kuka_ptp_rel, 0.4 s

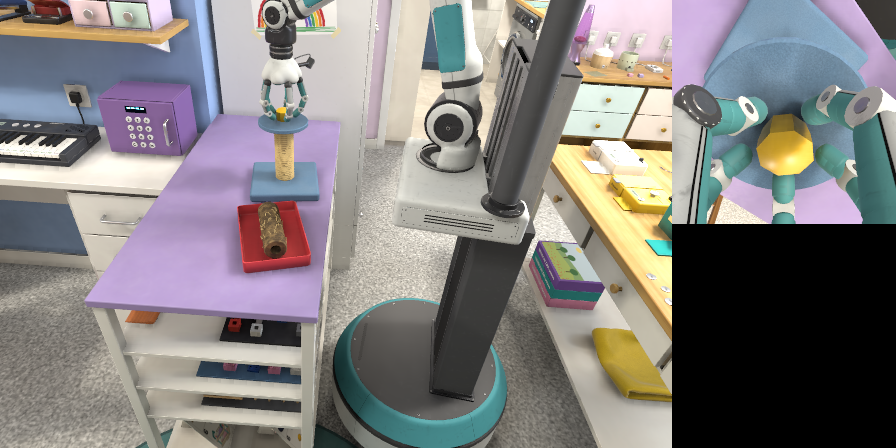R joints 12 8 112 0 60 -103, 510 -92 1033, 0 0 -100, -1 100 0, 50, tips 0 -33 147, 31 -10 146, 19 27 147, -20 26 146, -31 -10 147. Torso joints 641. Base. Camera 153 1020 1505, 14 -80 -59, -98 -20 4

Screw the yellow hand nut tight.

PTP_REL {A1 0.11, A2 0.10, A3 -0.03, A4 -0.01, A5 0.04, A6 -44.87}
GRIP(43.7)
SET_thumb({thumb_x 0.0, thumb_y 3.1, thumb_z 0.7})
SET_index({index_x -3.6, index_y 0.5, index_z 0.0})
SET_middle({middle_x -2.0, middle_y -2.8, middle_z 0.0})
SET_ring({ring_x 3.0, ring_y -2.9, ring_z 0.1})
SET_little({little_x 3.4, little_y 1.4, little_z 0.0})
